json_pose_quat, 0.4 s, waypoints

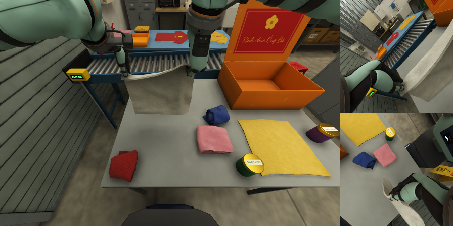R 533 -62 305, 74 10 -67, -67 0 -74, 0, tips 11 37 105, 18 40 105, 3 43 106. L 549 140 278, 5 0 -100, -100 0 -5, 0, tips 12 -29 105, 18 -41 105, 3 -43 106. Base. Head 0 36. Camera 213 1 474, 64 0 -77, 0 -100 0
{"right": {"position": [0.533, -0.062, 0.305], "rotation": [0.319, -0.660, 0.632, -0.252], "gripper": 0.000, "thumb": [0.011, 0.037, 0.105], "index": [0.018, 0.040, 0.105], "middle": [0.003, 0.043, 0.106]}, "left": {"position": [0.549, 0.140, 0.278], "rotation": [0.017, -0.706, 0.708, -0.018], "gripper": 0.000, "thumb": [0.012, -0.029, 0.105], "index": [0.018, -0.041, 0.105], "middle": [0.003, -0.043, 0.106]}, "base": [0.000, 0.000, 0.000], "head": [0.001, 0.621]}

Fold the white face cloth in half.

{"right": {"position": [0.532, -0.063, 0.292], "rotation": [0.302, -0.667, 0.637, -0.241], "thumb": [0.019, 0.079, 0.078], "index": [0.014, 0.015, 0.089], "middle": [0.005, 0.027, 0.096]}, "left": {"position": [0.551, 0.140, 0.267], "rotation": [0.017, -0.709, 0.705, -0.018], "thumb": [0.019, -0.073, 0.079], "index": [0.014, -0.014, 0.088], "middle": [0.005, -0.027, 0.096]}, "base": [0.000, -0.001, 0.000]}
